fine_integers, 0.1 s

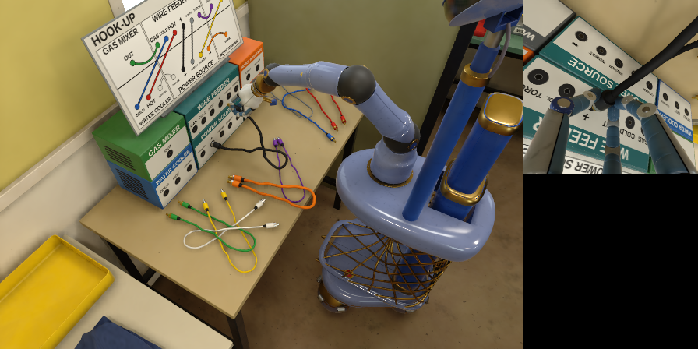R 641 100 1011, 63 6 -77, -11 99 -1, 13, tips 0 -24 150, 4 9 147, -5 8 146. Base. Camera -34 956 1911, 36 -53 -76, -85 -52 -4
64075,9978,101110,-1353,24530,291,1316,0,-2382,14983,448,941,14713,-519,795,14579,0,0,0

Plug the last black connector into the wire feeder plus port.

66168,9982,100977,-1447,24531,351,4120,0,1845,12330,-2938,-1995,10760,2809,-1603,11086,4,1,1
